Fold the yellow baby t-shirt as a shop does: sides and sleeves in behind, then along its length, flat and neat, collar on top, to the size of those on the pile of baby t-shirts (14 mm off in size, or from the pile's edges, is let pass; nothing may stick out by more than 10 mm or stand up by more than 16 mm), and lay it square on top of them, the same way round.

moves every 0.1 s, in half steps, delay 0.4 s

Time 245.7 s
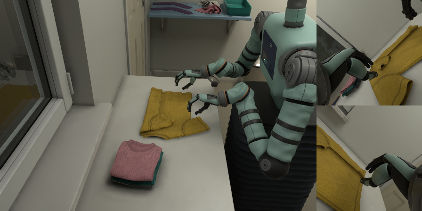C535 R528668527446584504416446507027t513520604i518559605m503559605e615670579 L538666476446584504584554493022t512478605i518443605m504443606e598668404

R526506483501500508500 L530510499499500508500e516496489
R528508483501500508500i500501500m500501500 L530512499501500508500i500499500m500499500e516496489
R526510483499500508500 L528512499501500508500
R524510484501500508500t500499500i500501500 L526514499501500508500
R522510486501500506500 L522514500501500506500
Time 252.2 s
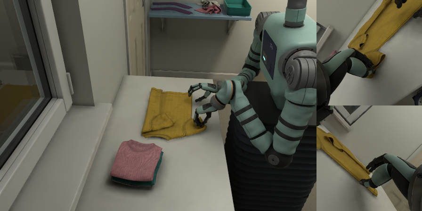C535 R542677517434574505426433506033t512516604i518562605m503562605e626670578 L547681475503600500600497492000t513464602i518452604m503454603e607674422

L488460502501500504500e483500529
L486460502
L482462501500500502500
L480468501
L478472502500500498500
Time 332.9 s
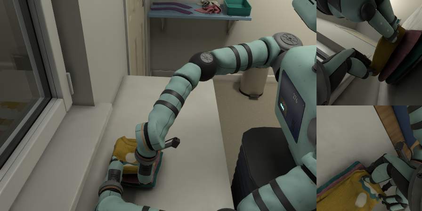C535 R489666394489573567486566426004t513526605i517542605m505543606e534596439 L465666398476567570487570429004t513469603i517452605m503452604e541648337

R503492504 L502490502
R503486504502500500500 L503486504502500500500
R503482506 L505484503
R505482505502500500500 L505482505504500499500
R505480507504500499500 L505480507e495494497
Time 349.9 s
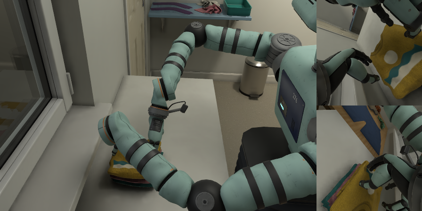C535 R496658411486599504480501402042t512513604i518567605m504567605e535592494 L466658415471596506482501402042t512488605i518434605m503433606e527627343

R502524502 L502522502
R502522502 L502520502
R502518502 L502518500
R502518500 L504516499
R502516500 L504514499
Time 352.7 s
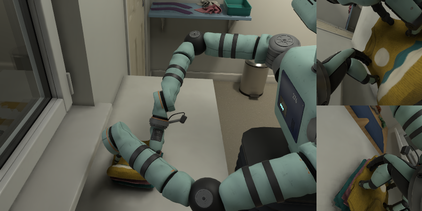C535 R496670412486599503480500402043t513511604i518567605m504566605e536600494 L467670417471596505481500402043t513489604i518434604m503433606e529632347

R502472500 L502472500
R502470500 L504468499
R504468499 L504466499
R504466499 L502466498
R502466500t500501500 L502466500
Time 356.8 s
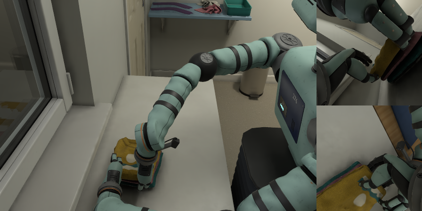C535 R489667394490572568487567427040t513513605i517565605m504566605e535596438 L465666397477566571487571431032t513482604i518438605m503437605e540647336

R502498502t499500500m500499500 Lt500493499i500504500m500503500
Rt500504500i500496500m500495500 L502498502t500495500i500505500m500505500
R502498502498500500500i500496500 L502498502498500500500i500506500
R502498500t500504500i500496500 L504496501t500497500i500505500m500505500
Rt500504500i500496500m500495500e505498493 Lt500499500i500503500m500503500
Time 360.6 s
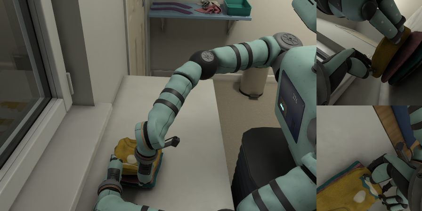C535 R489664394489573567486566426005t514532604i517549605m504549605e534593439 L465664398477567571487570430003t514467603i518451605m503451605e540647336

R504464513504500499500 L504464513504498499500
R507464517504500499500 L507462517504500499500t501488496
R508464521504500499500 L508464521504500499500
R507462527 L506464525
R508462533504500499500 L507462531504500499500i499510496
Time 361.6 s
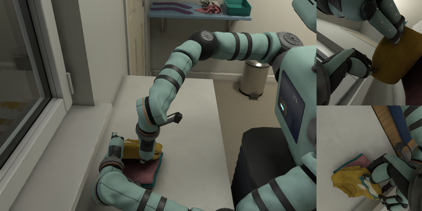C535 R491647403489569571487570430005t514531604i518548605m504548605e533580449 L467647408477563574488574434003t514467603i518451605m503451605e539646337

R509478543502500498500 L509478543
R509482543 L511480543502500502500
R509484541 L511484541
R509486539 L509486539500500500500
R510488537 L508488535
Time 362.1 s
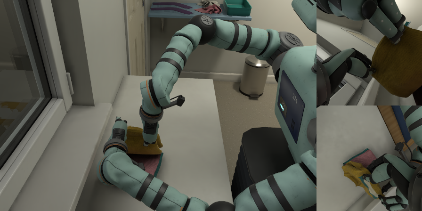C535 R493640414490568573488572431005t514531604i518548605m504548605e533572459 L469640418477562576488575435003t514467603i518451605m504452605e538645342

R510490535 L510490533
R507492531 L509492531
R507492527 L509492527
R506494523 L506494521
R505494515 L505494517
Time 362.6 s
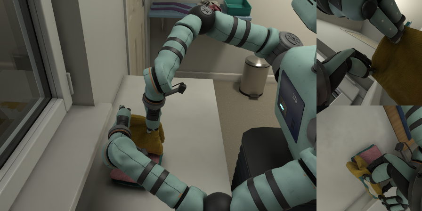C535 R495638425490568573488572431005t514531604i518548605m504548605e534568469 L471637429477561576488576436003t514467603i518451605m504452605e537645347

R505496507
hold
hold
hold
hold
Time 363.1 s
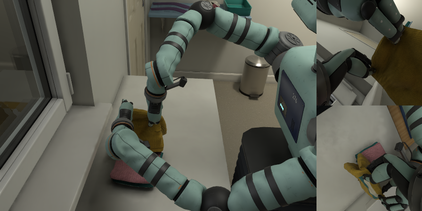C535 R496637430490568573488572431005t514531604i518548605m504548605e535567474 L472637434477561576488576436003t514467603i518451605m504452605e537644350

hold
R502498500
hold
hold
R502496500
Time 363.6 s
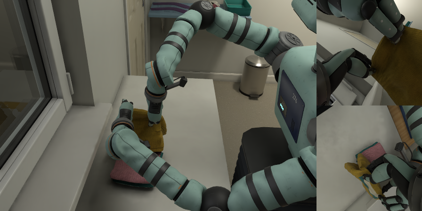C535 R496637430490568573488572432005t514531604i518548605m504548605e535567474 L472637434477561576488576436003t514467603i518451605m504452605e537644350

hold
hold
hold
hold
hold
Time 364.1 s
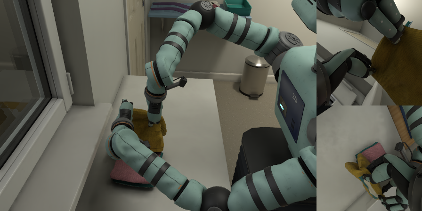C535 R496637430490568573488572431005t514531604i518548605m504548605e535567474 L472637434477561576488576436003t514467603i518451605m504452605e537644350

hold
hold
hold
hold
hold
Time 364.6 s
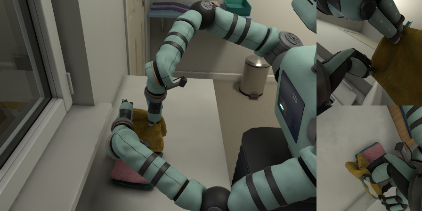C535 R496637430490568573488572431005t514531604i518548605m504548605e535567474 L472637434477561576488576436003t514467603i518451605m504452605e537644350

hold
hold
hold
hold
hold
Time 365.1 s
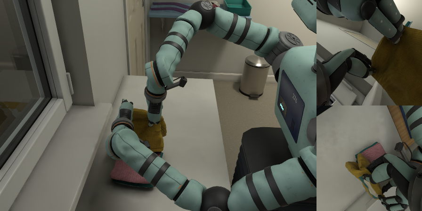C535 R496637430490568573488572431005t514531604i518548605m504548605e535567474 L472637434477561576488576436003t514467603i518451605m504452605e537644350

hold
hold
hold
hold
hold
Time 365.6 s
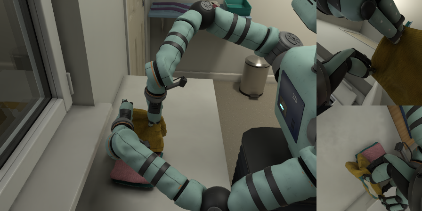C535 R496637430490568573488572431005t514531604i518548605m504548605e535567474 L472637434477561576488576436003t514467603i518451605m504452605e537644350

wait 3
R503492504 L503492504
R504488510 L505488507
R505486515502500502500 L506484513e494490503
R507484517 L507484517502500500500e493488507
R507486519502500500500 L505488519e493490509
R506490523 L506490523504500499500e494492511
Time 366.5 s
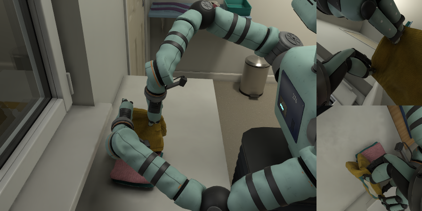C535 R496636431490568573488572431005t514531604i518548605m504548605e535567475 L472636435477561576488576436003t514467603i518451605m504452605e537644350

R507496527504500499500 L507494529e494490511
R507500531 L507498531504500499500e497492517
R508502533504502499500 L509502531
R507502529504502499500 L509504529502500500500
R504504522504500499500 L506504521504500499500
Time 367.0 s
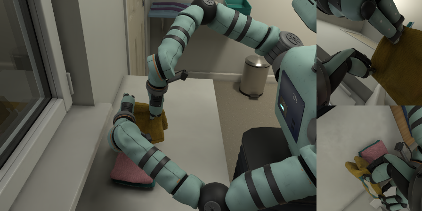C535 R497634436490566574488573433005t514531604i518548605m504548605e537564479 L473633441478560577489577437003t514467603i518451605m504452605e535642352

R504508513504500499500t501515494 L504506511
R503512506504500499500 L503512508502500502500
R500516502 L501516504502498502500
R500516502502500500500 L500514500502498500500
R500514502 L502512500502500500500
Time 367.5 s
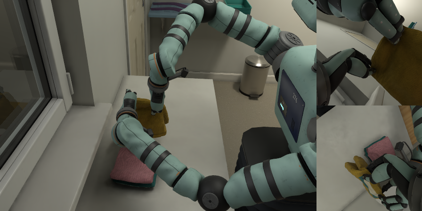C535 R498636444491564577488576436005t514531604i518548605m504548605e538565483 L474635448478558579489579440003t514467603i518451605m504452605e536642357

L502506500
hold
L504496499
hold
hold
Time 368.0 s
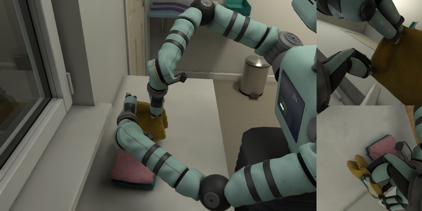C535 R498640444491563577488577437005t514531604i518548605m504548605e537567483 L473640448478556580489580441003t514467603i518451605m504452605e537644359

hold
hold
hold
hold
hold
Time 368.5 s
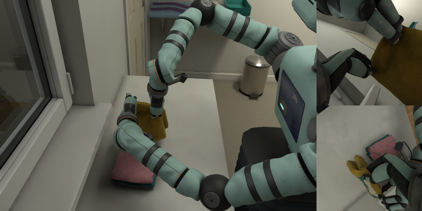C535 R498640444491563577488577437005t514531604i518548605m504548605e537567483 L473640448478556580489580441003t514467603i518451605m504452605e537644359

hold
hold
hold
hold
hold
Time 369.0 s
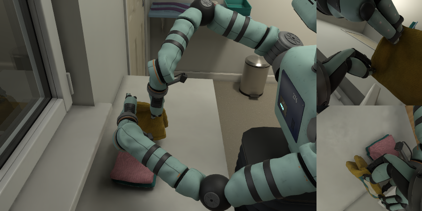C535 R498640444491563577489577437005t514531604i518548605m504548605e537567483 L473640448478556580489580441003t514467603i518451605m504452605e537644359

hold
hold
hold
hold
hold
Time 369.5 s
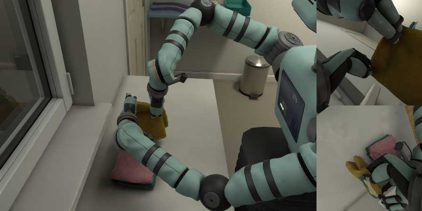C535 R498640444491563577488577437005t514531604i518548605m504548605e537567483 L473640448478556580489580441003t514467603i518451605m504452605e537644359

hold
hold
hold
R501490494 L501488494
R502480489 L500480488
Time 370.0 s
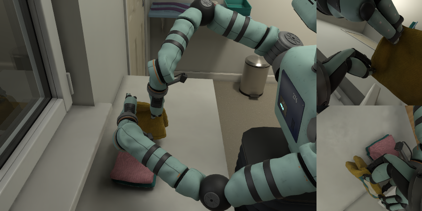C535 R498640444491563577489577437005t514531604i518548605m504548605e537567483 L473640448478556580489580441003t514467603i518451605m504452605e537644359

R502478486 L502480486
R499484484 L502482486
R499490484 L499488484
R499494484 L499494482
R499496480 L498496478
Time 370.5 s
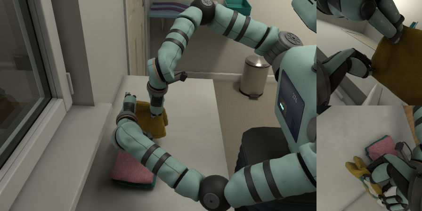C535 R497637442491563577489577437005t514531604i518548605m504548605e537566481 L473637446478556580489580441003t514467603i518451605m504452605e537643357

R498496476 L498494476
R498496474 L498494476
R498496474 L498496474502500500500
R498496474 L498498474
R498496476502500500500 L498498476
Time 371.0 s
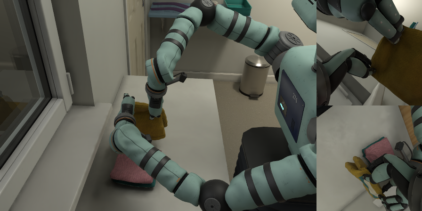C535 R496636437491562578489577437005t514531604i518548605m504548605e536566477 L472636441478556580489580441003t514467603i518451605m504452605e537643354

R498496478 L498496476
R499496480 L498496478
R499498482 L499496482502500500500
R499498484502500502500 L500496486
R500500488 L500498488
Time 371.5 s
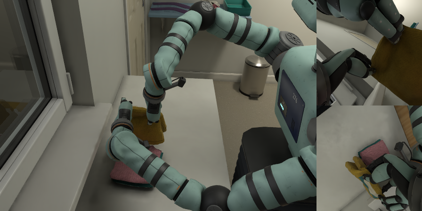C535 R495636430492562578489577438005t514531604i518548605m504548605e535567470 L471636434478555580489580441003t514467603i518451605m504452605e537644350

R500502490 L500502490
R501504492 L501506492502500500500
R501506494 L501508494
R501510494502498500500 L503508493
R501510494 L503508491502500500500
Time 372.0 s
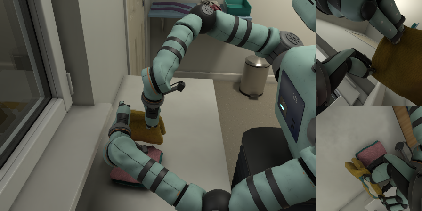C535 R494637426491561579488578438005t514531604i518548605m504548605e534568465 L470636430478555581489581442003t514467603i518451605m504452605e537644348

R500510490502500500500 L500508490
R500510488504500499500 L500510488502500500500
R501510484504500499500 L501510484504500499500
R501508482504500499500 L501508480506500499500
R501508480504500499500 L499508480506500499500
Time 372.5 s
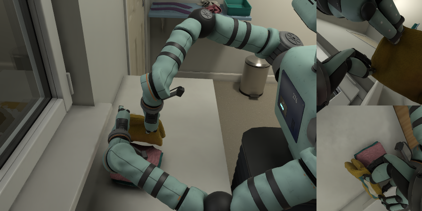C535 R494640424491560580489579439005t514531604i518548605m504548605e533571462 L469639428478553582490582444003t514467603i518451605m504452605e538646348

R501510480504500501500 L501510480504500499500
R501510480504500501500 L501508480504500499500
R501508482504500499500 L501508482504500499500
R499508482504500499500 L499508482
R499508482 L499508482502500500500
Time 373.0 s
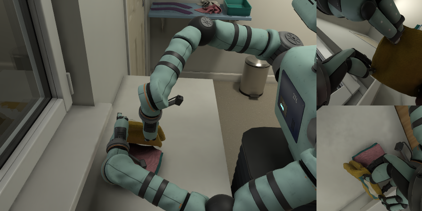C535 R493643418492556582489582443005t514531604i518548605m504548605e533575454 L469643422479550584491585448003t514467603i518451605m504452605e540648346

R501506482502500500500 L499506482504500499500
R501506484504500499500 L501506482
R500502490 L502502489
R502498498
hold
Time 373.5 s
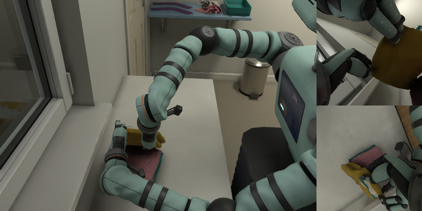C535 R492646412493554584490583446005t514531604i518548605m504548605e534579447 L468646417479547586491586451003t514467603i518451605m504452605e541649345

hold
hold
hold
hold
L503496504
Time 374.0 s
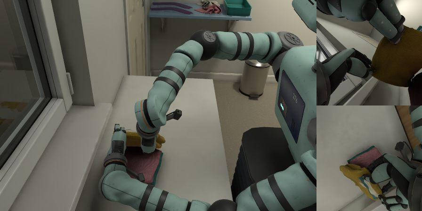C535 R492646411492553585490584447005t514531604i518548605m504548605e534580444 L468646416479547586491586450003t514467603i518451605m504452605e541649344

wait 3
R502494502 L504492499
R502490500 L504488499
R502488500 L502490500
R502492500 L502492498
R502494498 L502492498
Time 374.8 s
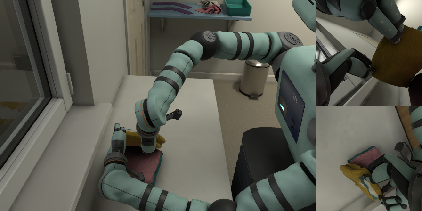C535 R492646411492553585490584447005t514531604i518548605m504548605e534580444 L468646416479547586491586450003t514467603i518451605m504452605e541649344

R501496496 L502494498
R503498495 L501498496
R503500495 L501500494
R501502494498500500500 L503502491
R501506492 L503504491498500500500
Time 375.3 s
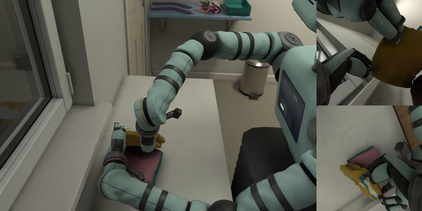C535 R492645410492553585490584447005t514531604i518548605m504548605e534580443 L468644415479547586491586450003t514467603i518451605m504452605e541649344

R501508492498500500500 L500506490
R500508490496500503500 L500510488498500500500
R502512487 L500512488496500501500
R502512487496500501500 L500512488
R501506494 L501506494498500500500
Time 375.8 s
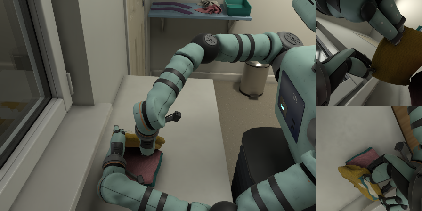C535 R491647408493554584490583446005t514531604i518548605m504548605e535582441 L467646412479548585491586450003t514467603i518451605m504452605e541649343

hold
hold
hold
L504496501
hold
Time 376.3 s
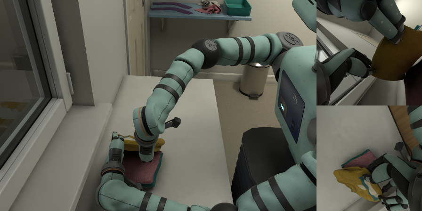C535 R491650405492556583490582444005t514531604i518548605m504548605e535585439 L466649410479549584491585448003t514467603i518451605m504452605e541648342

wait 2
R505500503 L502498502
R505502503498500500500
R502504502 L502498500
R502504500 L502500500
R502502500498500500500e501504494
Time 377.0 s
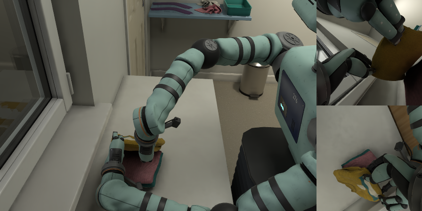C535 R491650405492556583490582444005t514531604i518548605m504548605e535585439 L467649410479549584491585448003t514467603i518451605m504452605e541648342

R502500502e502500498
R503496506t500511496i500494497m500498499
R505492505t499502499i500499499m500501500 L504496501
R505492505t499494500i500506500m500506500
R503492506t499495501i500504501m500504501
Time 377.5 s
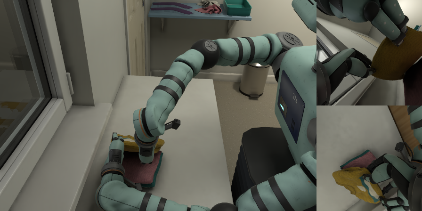C535 R491652405492557582490581442005t514531604i518548605m504548605e535585439 L466650409479549584491585448003t514467603i518451605m504452605e541649342

R503492506t499490500i500509500m500508500
R503492506t499496500i500504500m500503500
R503492506t500493500i500506500m500506500
R505492505t500498500i500502500m500502500
R505492505t500494500i500505500m500506500
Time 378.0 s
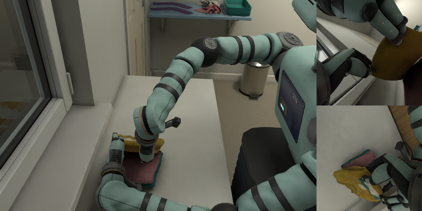C535 R491650406492557582489581442016t513525605i518554605m504554605e535584440 L467650409479549584491585448003t514467603i518451605m504452605e541649341

R503494506i500504500
hold
R503496504
hold
hold
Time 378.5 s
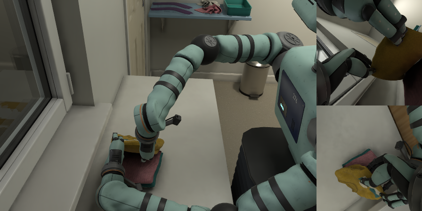C535 R491649407492557582489581442031t513518604i518561605m504561605e534583441 L467650409479549584491585448003t514467603i518451605m504452605e541649341

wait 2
R502500500498500500500 L502500498
R502504498496500501500 L501504496
R503508495494500501500 L501508494
R503510495494500503500t500499500i500501500 L503510491
R501512496494500503500 L502512489498500500500
R501514496492498501500m500501500 L502514489494500501500
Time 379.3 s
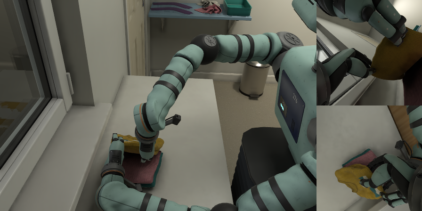C535 R491650406492559581489580441034t512516604i518562605m504563605e534583442 L466651408479549584491585448003t514467603i518451605m504452605e541649341

R503516495490498502500 L501514492492500503500t500492497i500507498m500502499
R503518495490500502500 L501514496492500503500t499501500i500501499m500499500
R501518496490500502500 L504512497488500502500t499509501i500494500m500494501
R502516498490500502500t500499500i500501500 L504512497486500502500t499507501i500496500m500496500
R504516497490500502500 L504512497486500502500t499512501i500491501m500492501
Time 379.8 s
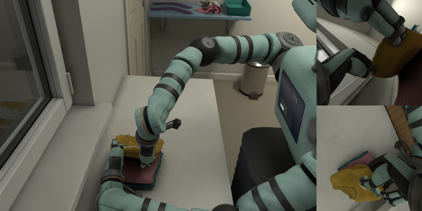C535 R491654404490563577489576436035t512515604i518563605m504563605e534585443 L466655406479552583490583445003t514467603i518451605m504452605e541648341

R504516499490500502500m500501500 L504512499486500502500t499504500i500497500m500497500
R504516501490500502500 L505512503486500502500t500507500i500494500m500494500
R502514502490500502500 L503512504486500502500t500501500i500499500m500499500e493490493
R502512502492500501500 L503508504488500502500t500506500i500494500m500494500
R502510502492500501500 L505506503490500502500t500502500i500498500m500498500
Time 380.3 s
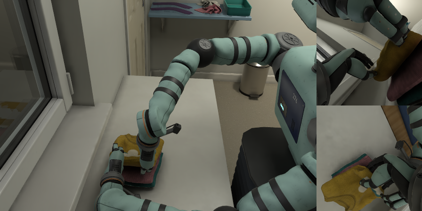C535 R491661403490570570487569429037t512515604i518564605m504564605e532588446 L466661404477561576488575435022t512478604i518444605m504444605e541648339

R503510504492500501500 L505506505490500502500t500506500i500494500m500494500
R505508503494500501500t500498500i500502500m500502500 L503506506490500502500t500502500i500498500m500498500
R502504500494500501500 L503502504490500502500t500505500i500495500m500495500
R501500496494500501500 L502500498492500501500
R501500492494500501500 L501500492492502499500
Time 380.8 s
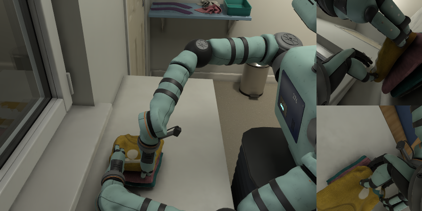C535 R491665403489575565487564424037t512515604i518564605m504565605e531590450 L466664405476568569487568428033t512483604i518438605m504438605e540647337

R500500490492500501500 L500500490490502500500
R500500488490500504500 L500500488490502500500
R500500486490500504500e501502496 L500500488489502498500
R500498486492500501500 L500498488491502497500
R500496488 L500496488494502499500
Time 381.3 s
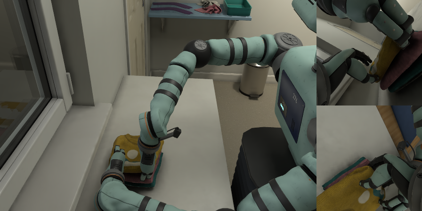C535 R490666400488579560486559420041t512513604i518566605m504566605e531591451 L466666403477574563486561422041t512487604i518434605m504434605e539646336

R501498492496500501500 L501496492496502499500
R502498498494500501500 L502496498496502499500
hold
hold
hold
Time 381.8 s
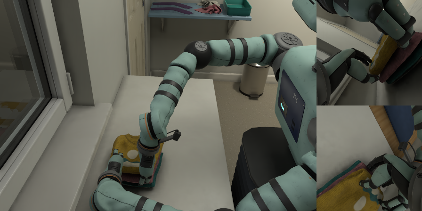C535 R490667396487582556485554417041t512513604i518566605m504566605e531591450 L465666400479578559485557419041t512487604i518434605m504434605e538643334

hold
R503496504t501497500i500503500m500503500 L502496502t500504500i500497500m500496500
R503494506m500502500 L503494506502502498500t500502500i500498500m500498500
R503494508496500501500t500494500i500505500m500505500 L504492510498502498500t501506500i500494500m500494500
R506494509490500502500t500498500i500502500m500502500 L504492510492500501500t501502500i500498500m500498500
R506496511484500503500t500496500i500504500m500504500 L504496510482500503500t500505500i500496500m500496500
R504498511480500503500t500497500 L506498511476500504500t500503500
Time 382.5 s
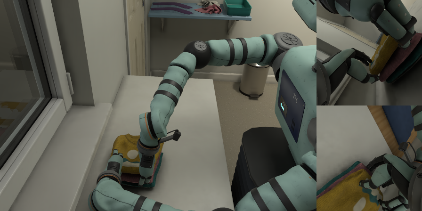C535 R490667397487583555485553417043t513512604i518567605m504568605e531591451 L465666400480579558485556419044t512489604i518433605m504432605e537642335

R504502511474500504500 L506500511472500505500
R504502510472500505500t500499500i499500500m500501500 L504504510472500505500t500501500
R503502508474500504500m500499500 L503504506474500504500t500499500
R503502506476500504500t500503500i500497500m500497500 L503502504476500504500t500497500i500503500m500503500
R502502502482500503500t500505500m500499500 L502500500482500503500t500495500m500501500
